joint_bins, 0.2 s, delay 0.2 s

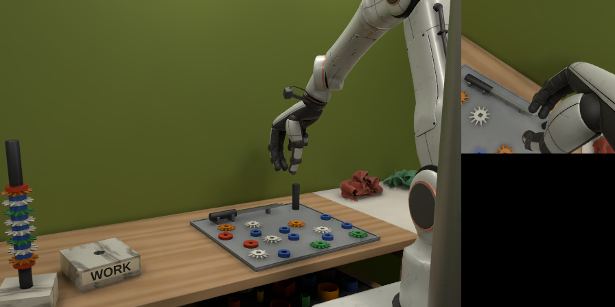R joints 16 16 100 15 38 -43, 689 -97 173, -2 6 -100, 100 4 -2, 33, tips 22 36 176, 34 90 178, 9 91 178, -14 57 93, -30 55 84. Torso joints 460. Base. Camera -384 588 448, 89 -42 -19, -43 -90 -1

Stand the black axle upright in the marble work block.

122 143 116 129 122 135 44 128 132 127 128 126 127 128 127 127 128 128 128 128 128 128 128 128 128 128
